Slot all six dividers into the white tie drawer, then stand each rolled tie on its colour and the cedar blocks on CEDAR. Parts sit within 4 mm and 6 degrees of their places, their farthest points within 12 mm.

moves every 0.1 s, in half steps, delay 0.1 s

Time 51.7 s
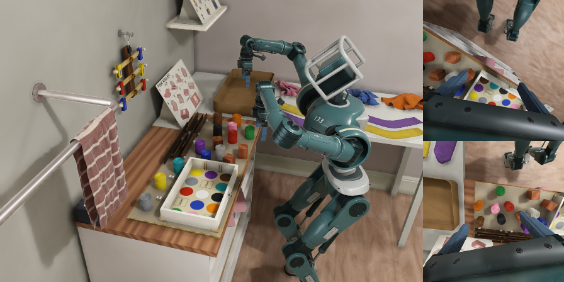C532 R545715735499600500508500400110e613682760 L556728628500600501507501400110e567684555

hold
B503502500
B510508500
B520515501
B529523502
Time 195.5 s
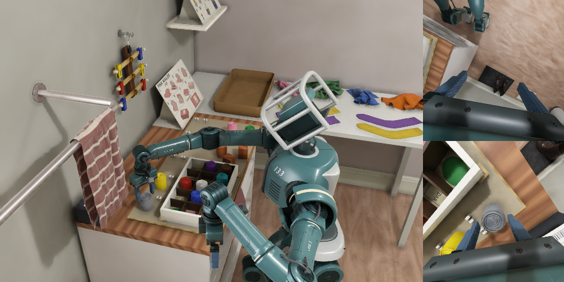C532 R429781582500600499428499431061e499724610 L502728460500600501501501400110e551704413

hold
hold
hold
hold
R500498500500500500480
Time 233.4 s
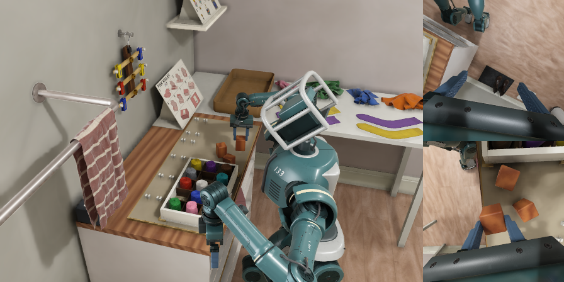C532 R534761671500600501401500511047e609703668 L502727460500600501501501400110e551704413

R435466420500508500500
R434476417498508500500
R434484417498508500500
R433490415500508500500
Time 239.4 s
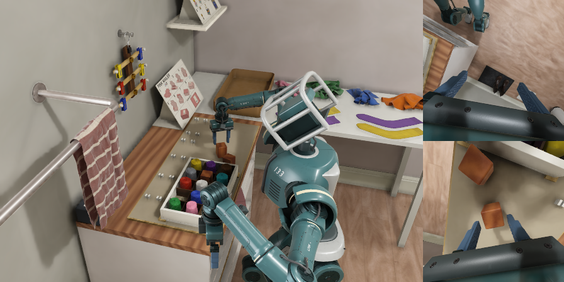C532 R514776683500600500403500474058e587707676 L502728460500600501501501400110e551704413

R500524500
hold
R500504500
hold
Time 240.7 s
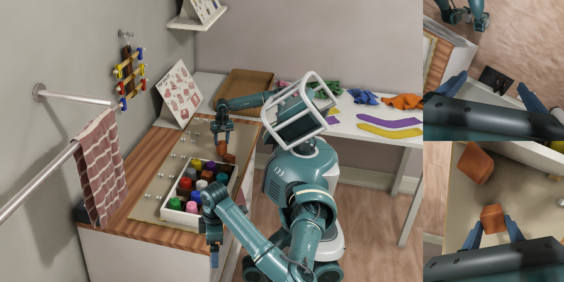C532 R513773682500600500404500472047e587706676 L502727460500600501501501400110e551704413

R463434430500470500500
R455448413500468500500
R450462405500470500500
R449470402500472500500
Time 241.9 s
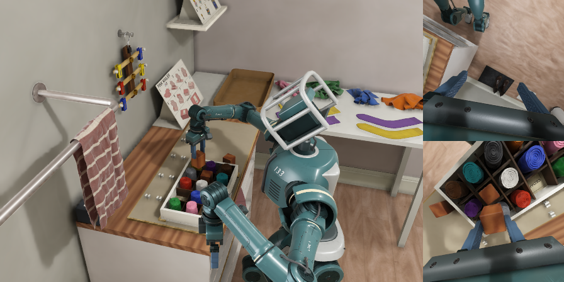C532 R482755621501600500438501421047e536723666 L502727460500600501501500400110e551704413

R449500398498472502500e417466446
R449502398498470502500e419480438
R449508400498468500500e422496429
R452520403500466500500e432506429
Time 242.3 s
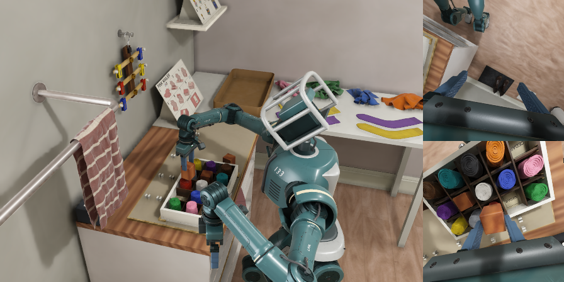C532 R471756599501600500457500410047e519719653 L502728460500600501501501400110e551704413

R462530424500472502500
R478536457498480502500
R492532487498488500500
R500518500
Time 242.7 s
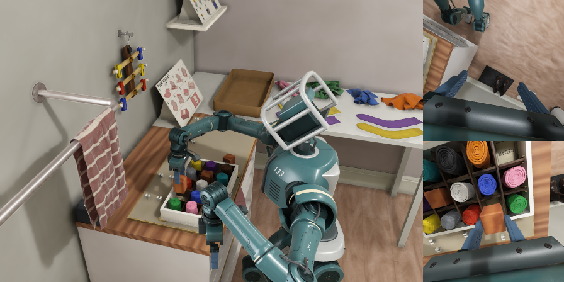C532 R466762589500600500471500404047e513721645 L502728460500600501501501400110e551704413

R500504500
hold
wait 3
R502498502
hold
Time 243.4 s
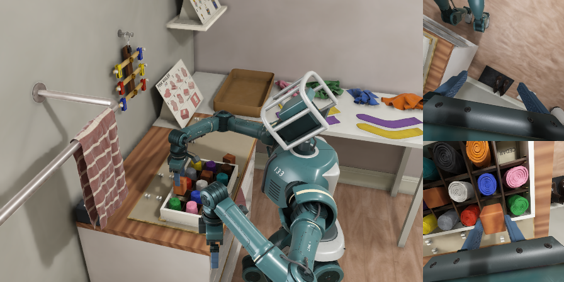C532 R466763589500600500472500404047e513722645 L502728460500600501501501400110e551704413

hold
hold
R498526500
R498552498
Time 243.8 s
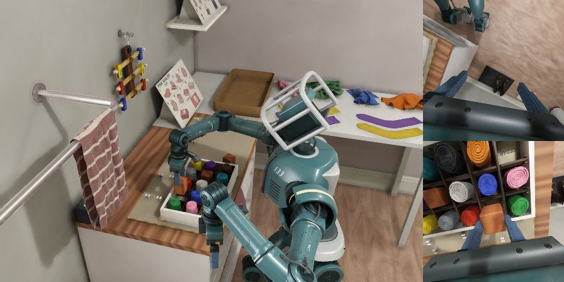C532 R466763589500600500472500404047e513723646 L502728460500600501501501400110e551704413

R498564500
R500556500
R502544500
R500530500
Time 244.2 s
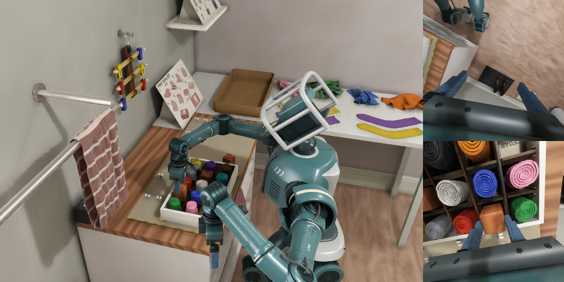C532 R466776589500600500472500404047e514728646 L502728460500600501501501400110e551704413

R500514500
R500504500
hold
hold
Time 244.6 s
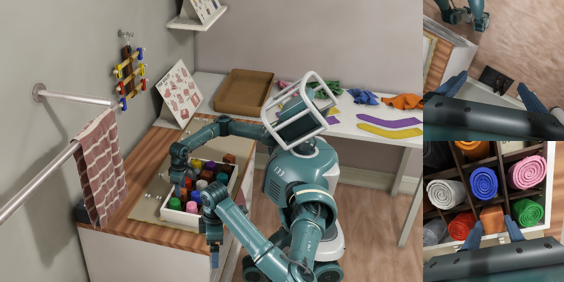C532 R466778589500600500472500404047e514729646 L502727460500600501501501400110e551704413

R500502500500502500511
hold
R500500500500500500500
hold
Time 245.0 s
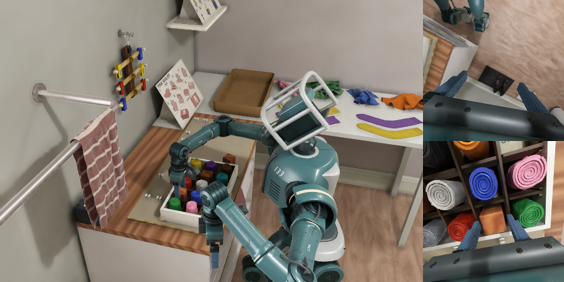C532 R466779589500600500472500404058e514729646 L502728460500600501501501400110e551704413

R500486500
R500462500
R515452518500504500500
R542462549500510500500
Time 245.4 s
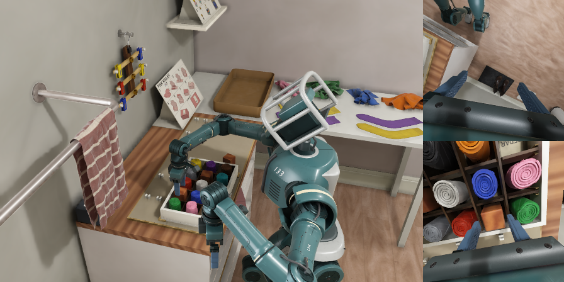C532 R467772590500600500471500404058e515726647 L502728460500600501501501400110e551704413

R563478576500514500500
R570490585500512498500
R572496582500510498500
R572500582500510500500
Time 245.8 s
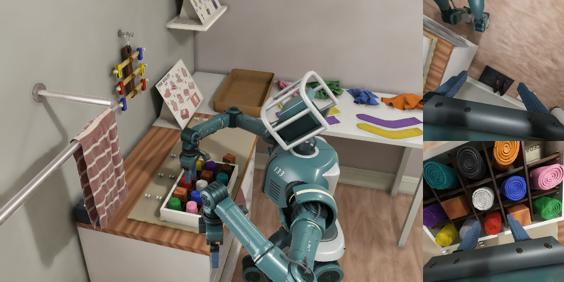C532 R481769607500600500463500407058e530724662 L502728460500600501501501400110e551704413

R570504583500510500500
R570504585500510498500
R572506584500510498500
R570506583500510498500
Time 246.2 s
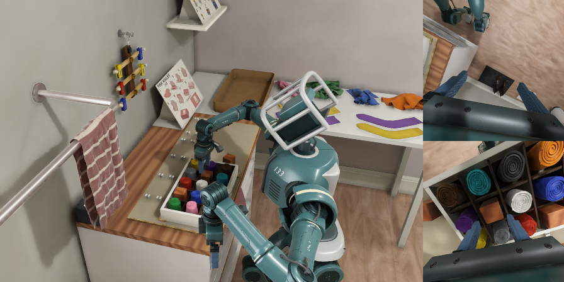C532 R494770622500600500457500410058e546722671 L502728460500600501501501400110e551704413

R570506583500510498500
R570508585502510500500
R572510584502512500500
R572510582500512500500
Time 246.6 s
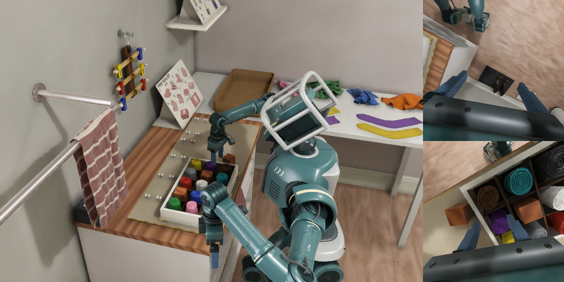C532 R511772642500600500449500414058e577713677 L502728460500600501501501400110e551704413

R565510576500512498500e597470488
R552512562500510498500
R532510541500508500500
R516506519
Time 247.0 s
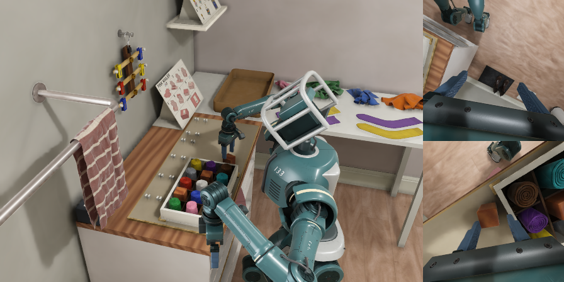C532 R522774655500600500443500418058e594708675 L502727460500600501501501400110e551704413

hold
hold
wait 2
R498514500500502500500
R498526500500504500500
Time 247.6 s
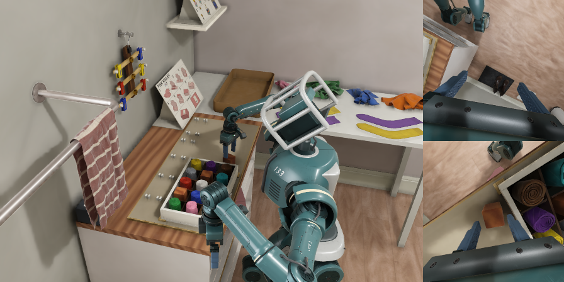C532 R522774656500600500442500418058e594707674 L502728460500600501501501400110e551704413

R498530500
R500524500500502500500
R500514500
hold
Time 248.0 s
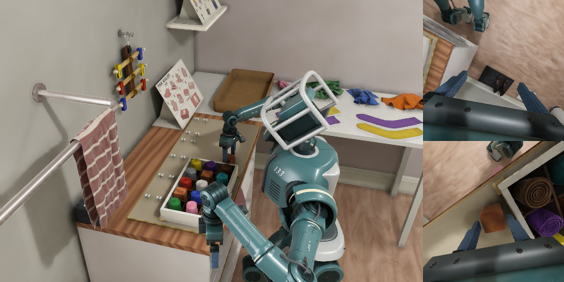C532 R522780656500600500441500419058e593707675 L502728460500600501501501400110e551704413

hold
hold
R500500500500500500460
R500500500500500500460
R500500500500500500460
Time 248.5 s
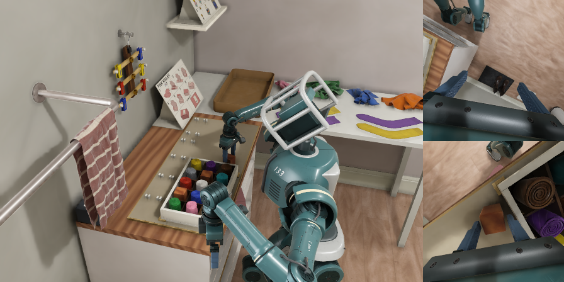C532 R522780656500600500441500419049e593707675 L502728460500600501501501400110e551704413

R500500500500500500460
R500500500500500500490
R500500500500500500490
R500486500500500500490
R500462500
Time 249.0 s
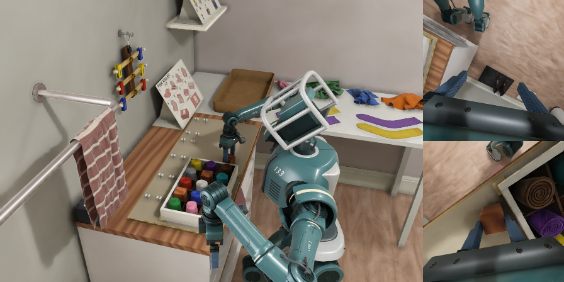C532 R522780656500600500441500419047e593707675 L502728460500600501501501400110e551704413

R500432498
R497406496500498500500
R491402475500494500500e489514504
R483418442502492500500
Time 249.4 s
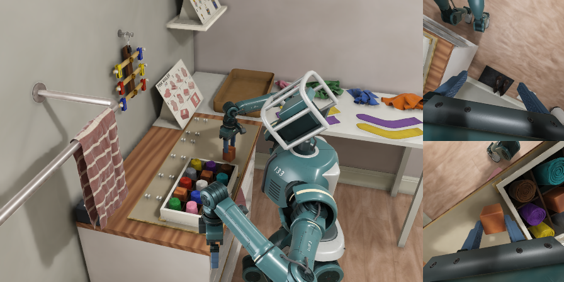C532 R522762654499600500442500418047e594708675 L502728460500600501501501400110e551704413

R476442413502490500500
R471462398500488498500
R470476392500488498500
R470484390500490500500
